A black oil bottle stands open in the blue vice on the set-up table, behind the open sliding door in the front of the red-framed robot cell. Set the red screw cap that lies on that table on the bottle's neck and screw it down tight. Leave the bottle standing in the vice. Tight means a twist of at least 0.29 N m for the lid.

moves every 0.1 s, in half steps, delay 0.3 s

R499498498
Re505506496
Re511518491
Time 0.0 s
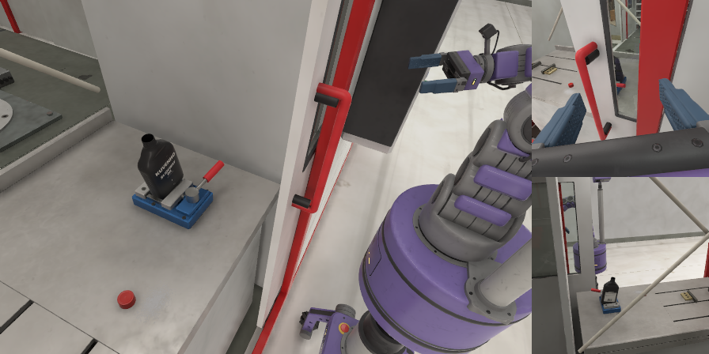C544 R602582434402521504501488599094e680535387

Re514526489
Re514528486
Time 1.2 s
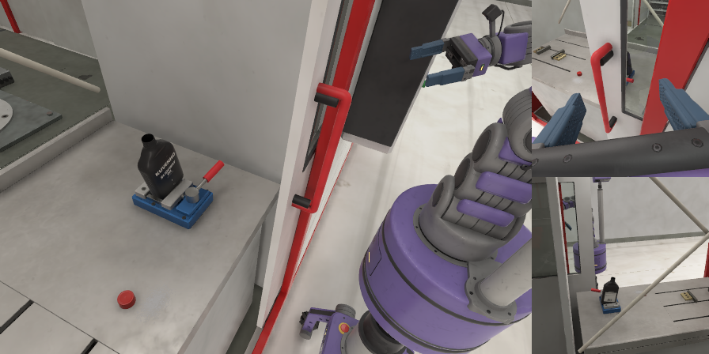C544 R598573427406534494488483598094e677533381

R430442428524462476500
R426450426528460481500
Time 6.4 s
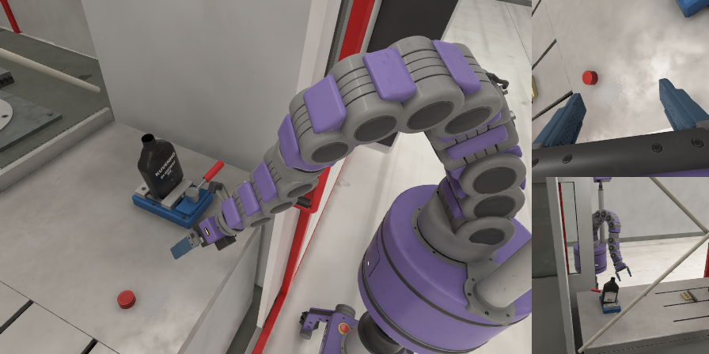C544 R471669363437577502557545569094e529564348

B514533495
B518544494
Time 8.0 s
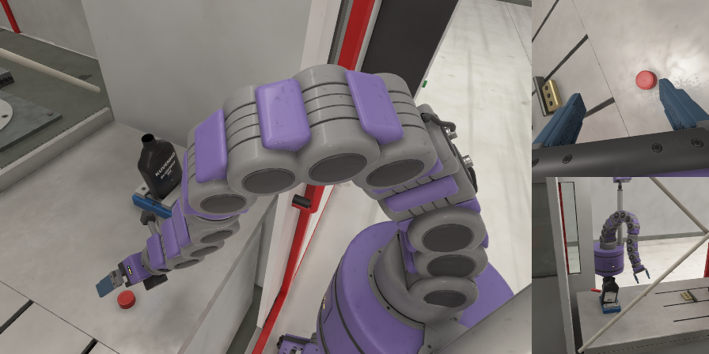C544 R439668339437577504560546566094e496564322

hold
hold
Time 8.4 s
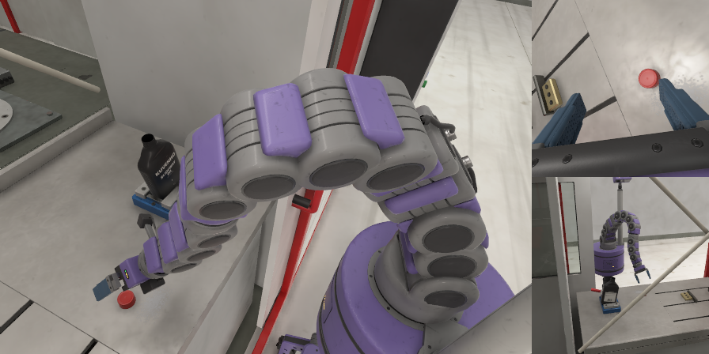C544 R438669337437577504560545566094e495564320

R487514513505490473500
R490514510505490473500
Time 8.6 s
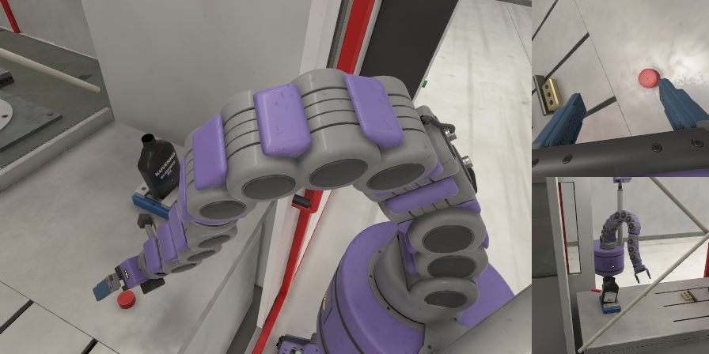C544 R438669337438578504560544567094e495564320

R493514511506490475500
R492514509506490478500
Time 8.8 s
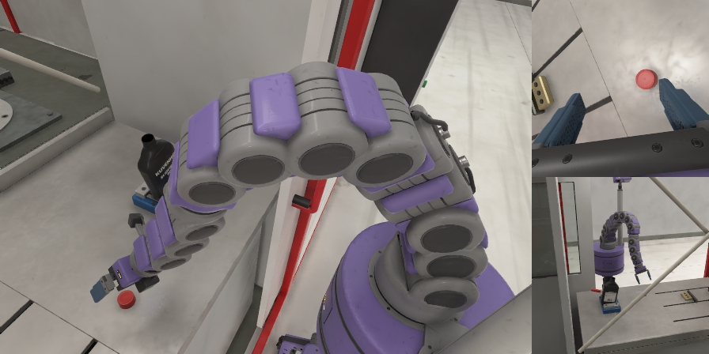C544 R436671338445583504561538569094e492563324

R495516509503490478500
R496520508503490478500
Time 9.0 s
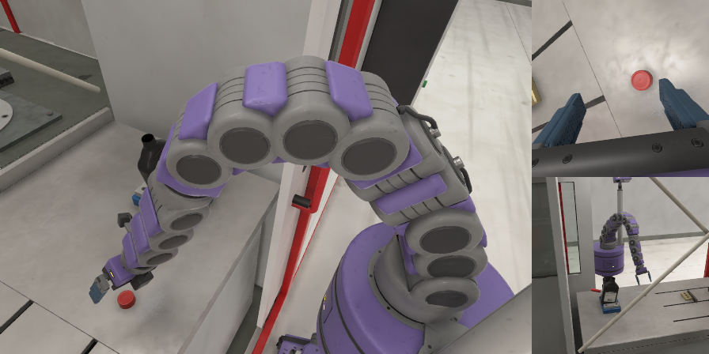C544 R435673339453588503562530572094e489562331

R499530508503488472500
R502538506504486466500e464550483
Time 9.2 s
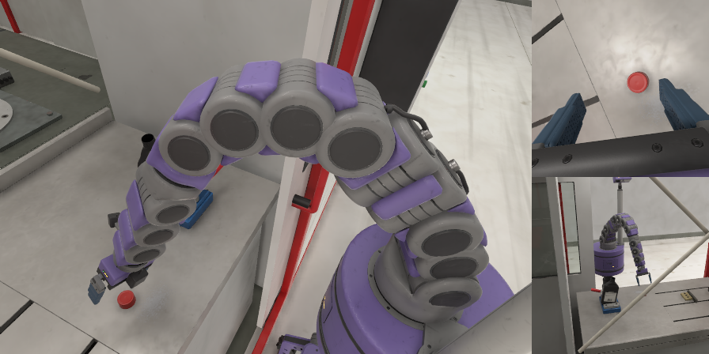C544 R433675339461592503561524575094e487563337

R505542503503484465500
R503540498501484469500
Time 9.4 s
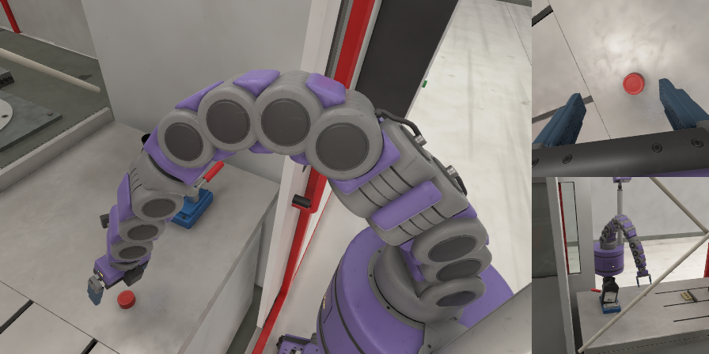C544 R433678341469595502560518578094e486566343

R503530498501488476500
R503524495501490482500
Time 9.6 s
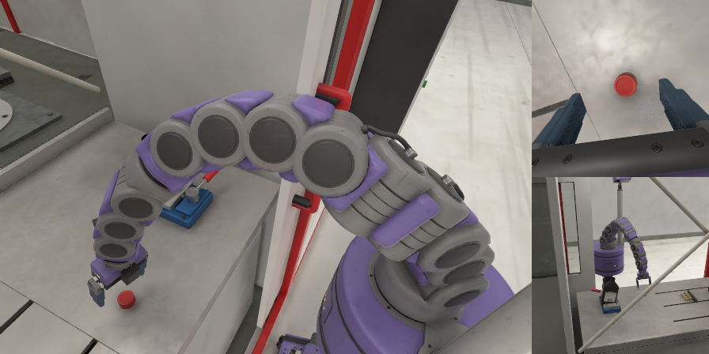C544 R433682342482598501557509581094e483571343

R502514496500494490500
hold
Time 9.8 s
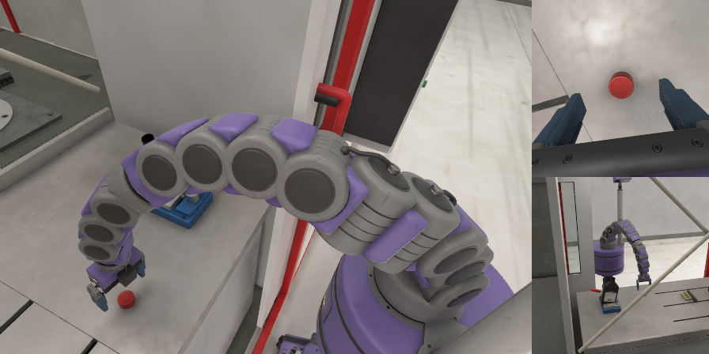C544 R434687342494600500554503584094e478577339

R502494499
hold
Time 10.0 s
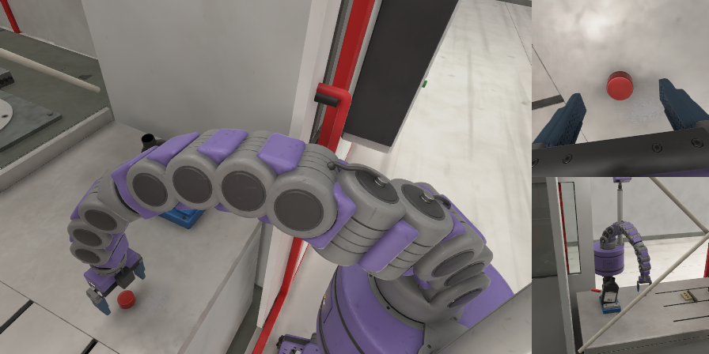C544 R434689341500600500551500586094e475581336

hold
hold
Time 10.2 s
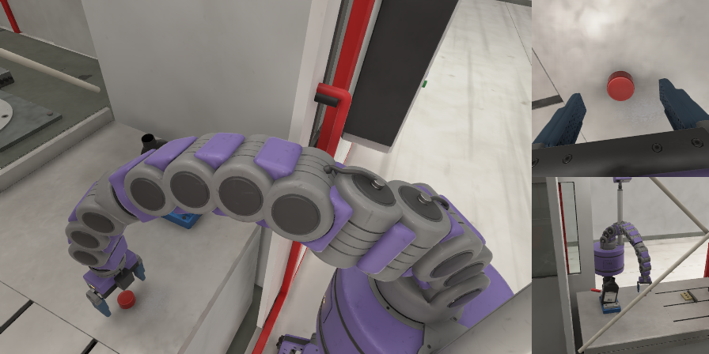C544 R434690341500600500551500586094e474583336

hold
R500496500
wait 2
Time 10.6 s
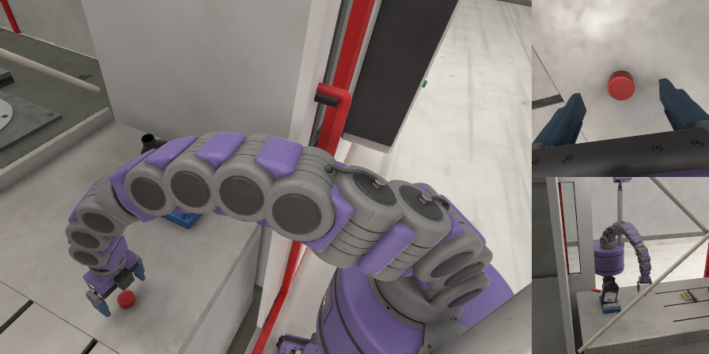C544 R434689341500600500551500586094e474582335

R503510500500500500464
R506524501
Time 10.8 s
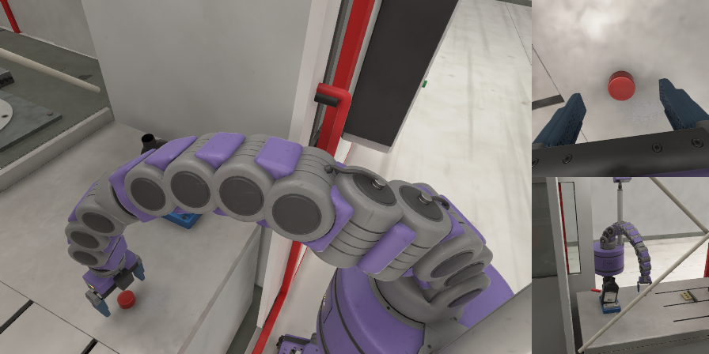C544 R433689341500600500551500586094e474582335

R506534501
R504532502
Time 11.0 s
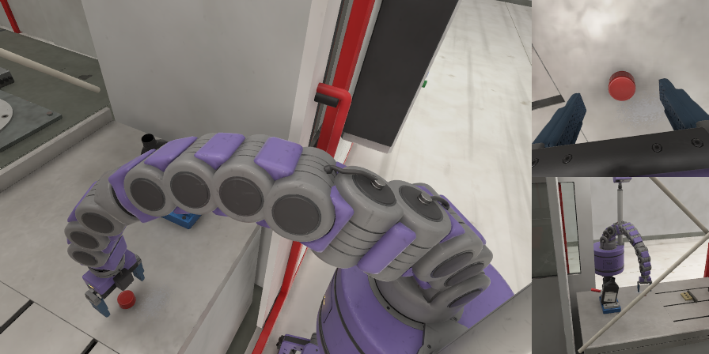C544 R433690341500600500551500586094e474582335

R504524502
R503512500
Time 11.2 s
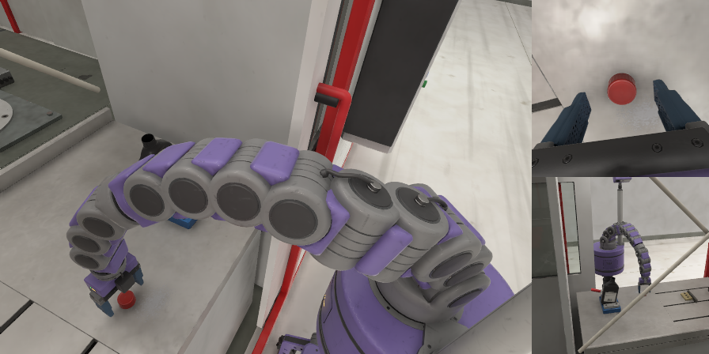C544 R434693341500600500551500586076e474585335

R503502500
hold
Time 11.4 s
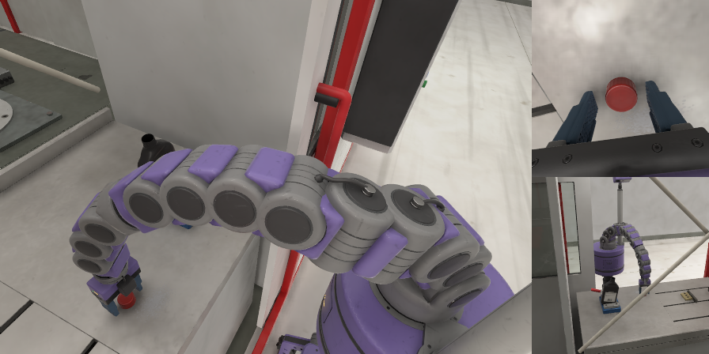C544 R434697341501600500551500586059e473588335

hold
R503496500500500500460
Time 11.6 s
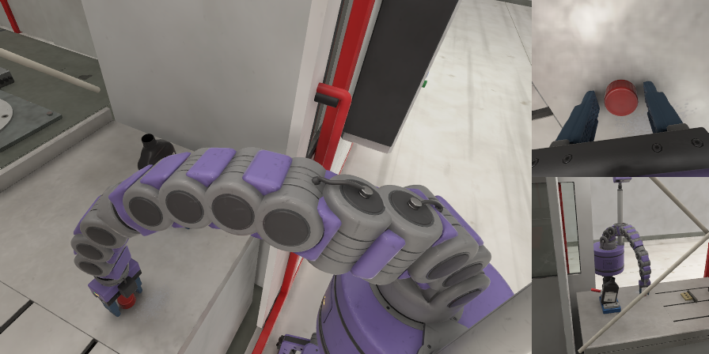C544 R434698341500600500551500586058e473590334

R503496500500500500460
R503496500500500500460
R503496500500500500460
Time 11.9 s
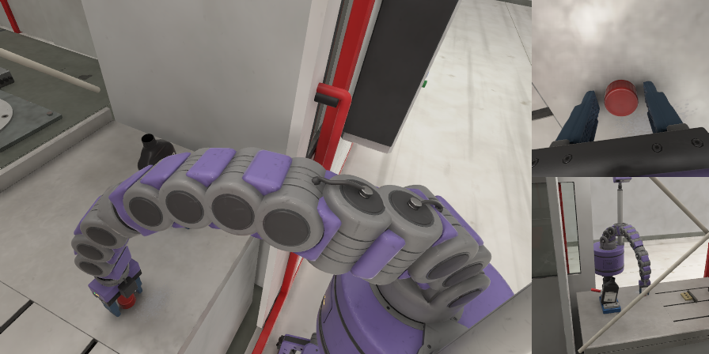C544 R434698341500600500551500586058e473590334

R501498502498500501461
hold
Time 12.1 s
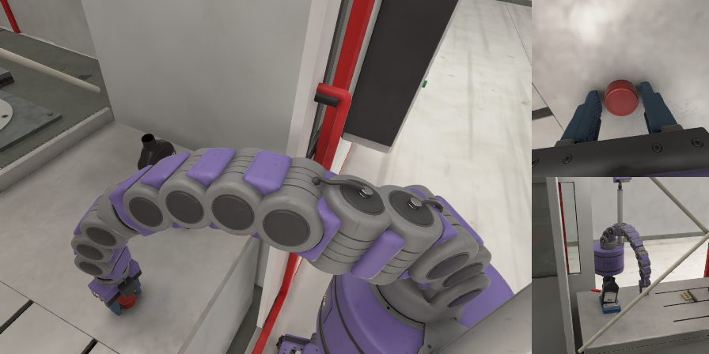C544 R434698341500600500551500586047e473590334

R502494503501500502500
R502478503503502508500
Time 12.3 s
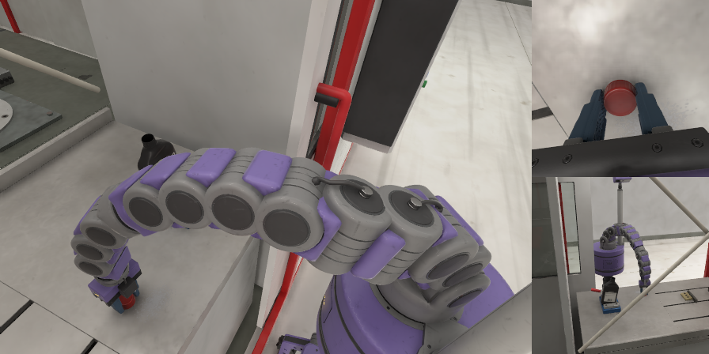C544 R434698341500600500551500586039e473590334

R501458504504504515500
R499438511506506521500
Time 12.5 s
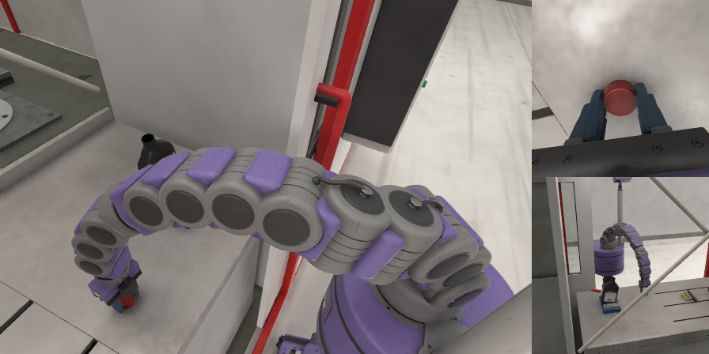C544 R434698341500600499551500586038e473590335

R500424516508508527500
R499410521509508531500e545422531
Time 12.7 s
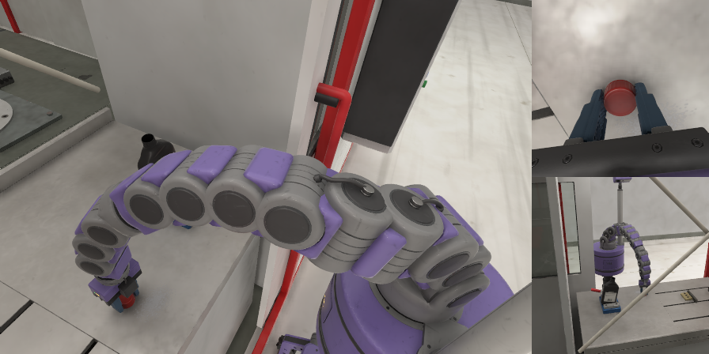C544 R434698341499600500551500586038e474588335

R498400527508510532500
R498402532508510529500
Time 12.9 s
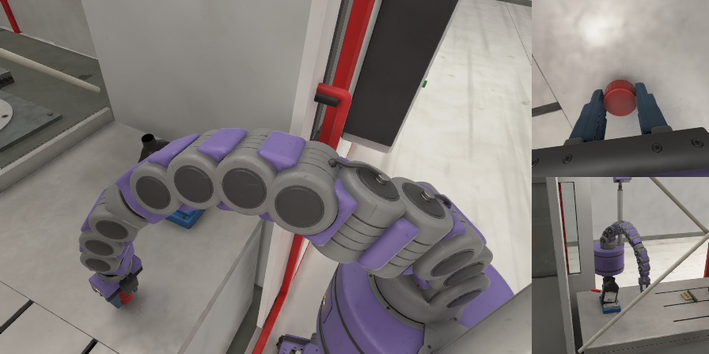C544 R433691342490599504553502585038e477581337

R502410539507508525500e535428503
R503412543507510522500e538436496
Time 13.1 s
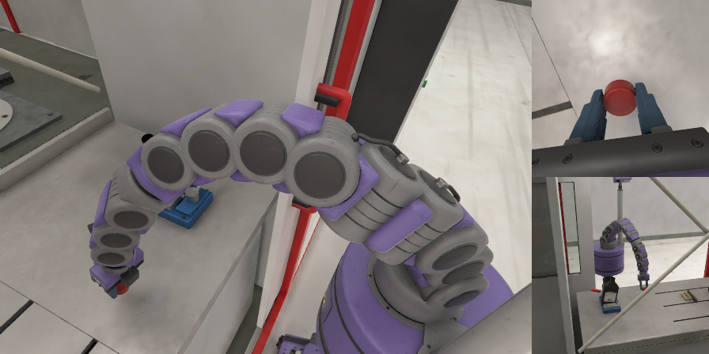C544 R433682344478597508555505583038e482571340

R505406549510510523500e539436482
R508408559510510520500e538444483
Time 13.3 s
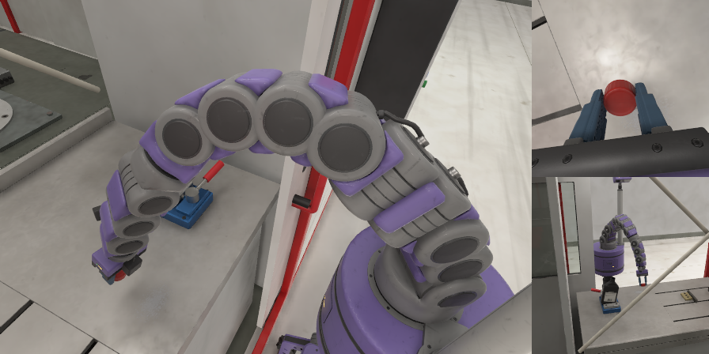C544 R432671347467594513557509582038e486562341

R509412564510512515500
R510416568510512513500
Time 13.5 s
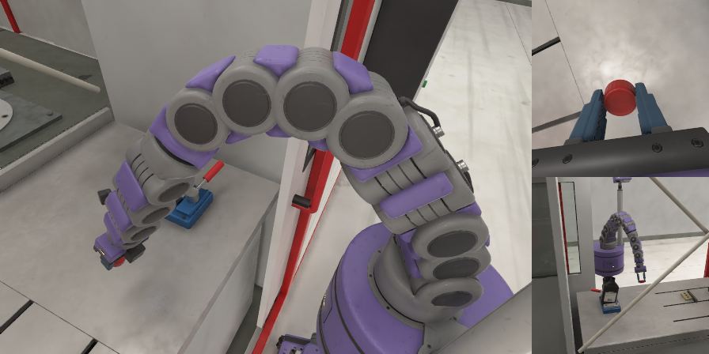C544 R432662352460590516559512580038e491554340

R511416573510512510500
R514420576509512505500
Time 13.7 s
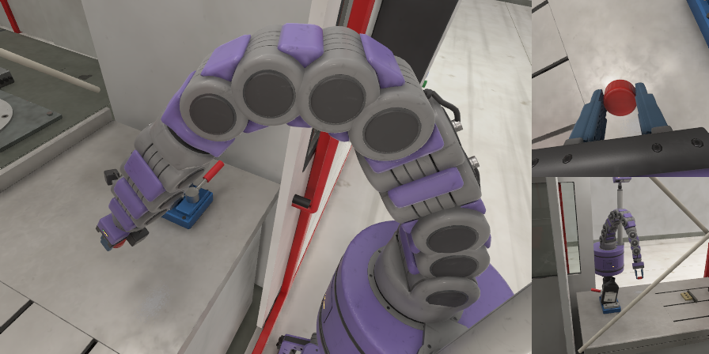C544 R433652358454586522561513578038e495547338

R516428579507512499500
R518430585508512497500
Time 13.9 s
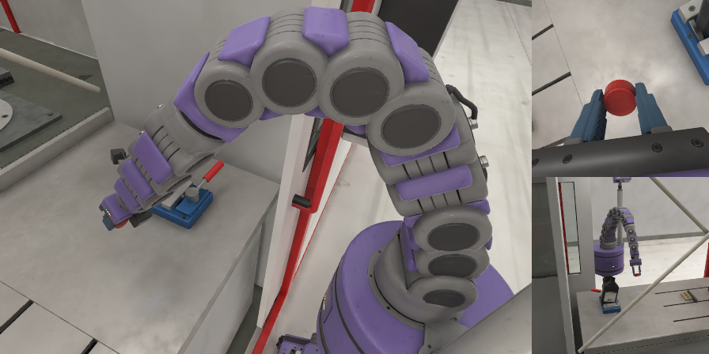C544 R434643365451583527564513576038e500542338

R521434588508512494500
R520442591504512489500
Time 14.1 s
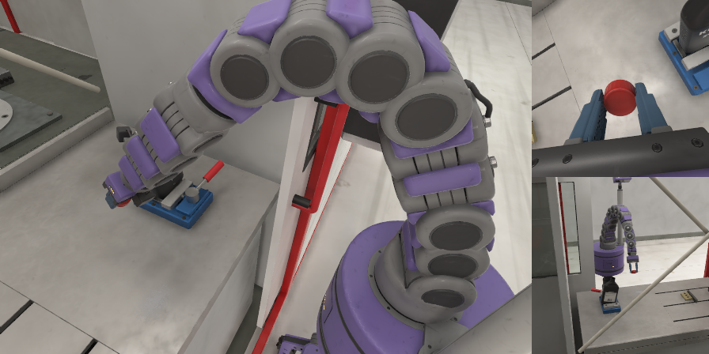C544 R435635373450581531567513574038e504537343

R522450592502512486500
R522462590502512486500
